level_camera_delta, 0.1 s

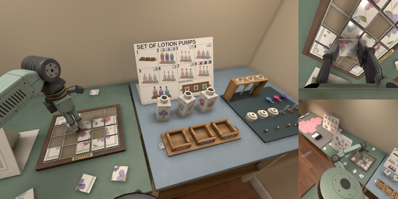R -308 449 354, 0 100 1, 75 0 -66, 47. Base. Camera 513, 0 68 74, 100 0 0

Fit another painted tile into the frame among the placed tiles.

R494504475499537500496 B500500500
